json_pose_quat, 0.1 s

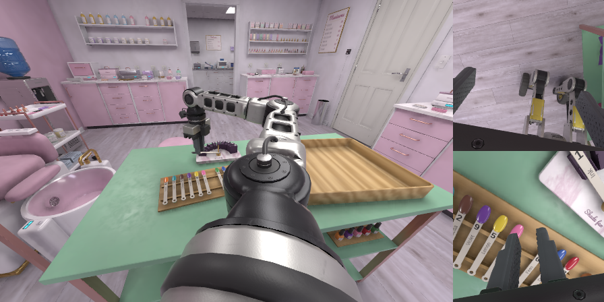R 302 -581 111, 0 -1 -100, -22 -98 1, 19. L 439 261 353, 0 0 -100, 0 -100 0, 110. Base. Head -76 31. Camera 62 -87 428, 21 -83 -52, -97 -25 0
{"right": {"position": [0.302, -0.581, 0.111], "rotation": [0.003, 0.994, -0.111, 0.003], "gripper": 0.019}, "left": {"position": [0.439, 0.261, 0.353], "rotation": [0.000, 1.000, 0.000, 0.000], "gripper": 0.110}, "base": [0.000, 0.000, 0.000], "head": [-1.321, 0.542]}

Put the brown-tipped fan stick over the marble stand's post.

{"right": {"position": [0.306, -0.523, 0.109], "rotation": [0.000, 0.964, -0.265, 0.000]}, "left": {"position": [0.439, 0.260, 0.354]}, "head": [-1.318, 0.542]}
